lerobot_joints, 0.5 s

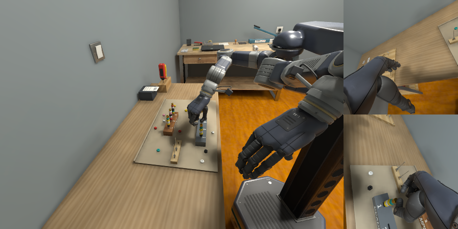R joints 56 84 -92 111 64 -59 35, 484 -151 924, 0 0 -100, 90 43 0, 6, tips 17 32 106, 18 61 107, 7 43 73, -10 40 66, -21 39 59. L joints -49 97 60 116 -75 -99 -63, 442 229 1088, 0 0 -100, -100 0 0, 96, tips 15 12 123, 21 -106 124, 4 -106 125, -13 -107 122, -28 -104 102. Torso joints 537. Base. Camera 669 457 1402, -9 -83 -55, -98 15 -8
{"right_j1.pos": 56.2, "right_j2.pos": 83.9, "right_j3.pos": -91.5, "right_j4.pos": 110.9, "right_j5.pos": 63.8, "right_j6.pos": -59.0, "right_j7.pos": 34.8, "right_grip.pos": 6, "right_thumb_x.pos": 17.4, "right_thumb_y.pos": 31.5, "right_thumb_z.pos": 105.5, "right_index_x.pos": 18.1, "right_index_y.pos": 61.3, "right_index_z.pos": 106.6, "right_middle_x.pos": 6.7, "right_middle_y.pos": 43.1, "right_middle_z.pos": 73.4, "right_ring_x.pos": -9.7, "right_ring_y.pos": 40.2, "right_ring_z.pos": 65.6, "right_little_x.pos": -21.1, "right_little_y.pos": 39.2, "right_little_z.pos": 59.0, "left_j1.pos": -48.7, "left_j2.pos": 96.6, "left_j3.pos": 59.9, "left_j4.pos": 116.0, "left_j5.pos": -74.8, "left_j6.pos": -99.1, "left_j7.pos": -63.0, "left_grip.pos": 100, "left_thumb_x.pos": 15.1, "left_thumb_y.pos": 12.0, "left_thumb_z.pos": 123.1, "left_index_x.pos": 21.1, "left_index_y.pos": -105.7, "left_index_z.pos": 124.2, "left_middle_x.pos": 4.0, "left_middle_y.pos": -106.2, "left_middle_z.pos": 125.3, "left_ring_x.pos": -12.5, "left_ring_y.pos": -106.9, "left_ring_z.pos": 121.5, "left_little_x.pos": -28.1, "left_little_y.pos": -104.4, "left_little_z.pos": 102.2, "t1.pos": 537.5, "forward.pos": 0.0, "left.pos": 0.0, "turn_left.pos": 0.0}

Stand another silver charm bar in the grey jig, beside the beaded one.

{"right_j1.pos": 41.7, "right_j2.pos": 84.9, "right_j3.pos": -89.8, "right_j4.pos": 101.2, "right_j5.pos": 53.6, "right_j6.pos": -70.7, "right_j7.pos": 60.2, "right_grip.pos": 1, "right_thumb_x.pos": 17.6, "right_thumb_y.pos": 32.8, "right_thumb_z.pos": 106.9, "right_index_x.pos": 18.3, "right_index_y.pos": 61.3, "right_index_z.pos": 108.0, "right_middle_x.pos": 6.5, "right_middle_y.pos": 43.2, "right_middle_z.pos": 74.4, "right_ring_x.pos": -9.7, "right_ring_y.pos": 40.1, "right_ring_z.pos": 66.1, "right_little_x.pos": -21.3, "right_little_y.pos": 39.1, "right_little_z.pos": 60.1, "left_j1.pos": -48.7, "left_j2.pos": 96.7, "left_j3.pos": 59.7, "left_j4.pos": 115.9, "left_j5.pos": -74.9, "left_j6.pos": -99.2, "left_j7.pos": -63.0, "left_grip.pos": 100, "left_thumb_x.pos": 15.1, "left_thumb_y.pos": 12.0, "left_thumb_z.pos": 123.1, "left_index_x.pos": 21.1, "left_index_y.pos": -105.7, "left_index_z.pos": 124.2, "left_middle_x.pos": 4.0, "left_middle_y.pos": -106.2, "left_middle_z.pos": 125.3, "left_ring_x.pos": -12.5, "left_ring_y.pos": -106.9, "left_ring_z.pos": 121.5, "left_little_x.pos": -28.1, "left_little_y.pos": -104.4, "left_little_z.pos": 102.2, "t1.pos": 537.0, "forward.pos": 0.0, "left.pos": 0.0, "turn_left.pos": 0.0}
